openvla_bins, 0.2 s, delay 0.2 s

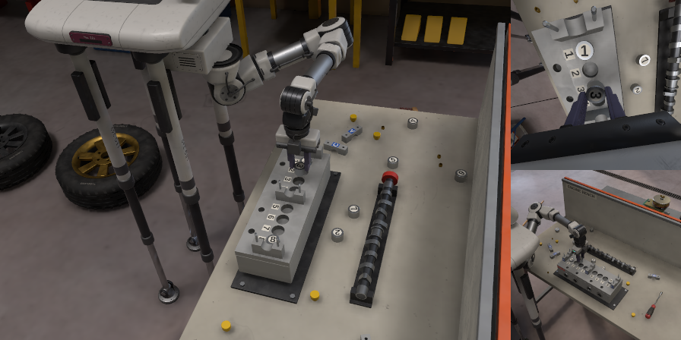R 125 -15 1475, 11 72 68, 94 16 -32, 33. Base. Camera 1997, -11 -73 -68

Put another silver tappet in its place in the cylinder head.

128 130 130 128 128 128 51 128 128 128
